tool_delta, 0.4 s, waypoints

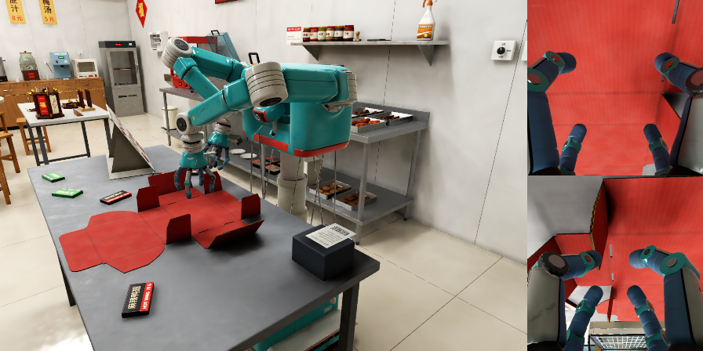R -194 428 1259, -28 94 -20, -14 -24 -96, 39, tips 0 -26 124, 26 0 123, 0 26 123, -27 0 123. L -222 432 1039, -1 100 0, 98 1 -18, 93, tips 0 53 123, 53 0 123, 0 -53 123, -53 0 123. Base. Camera 547, 0 35 94, 100 1 0

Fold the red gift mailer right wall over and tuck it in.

R487485536500501497498t500503500i498500500m500498500r502500500 L516495546500500500499t500500500i500500500m500500500r500500500
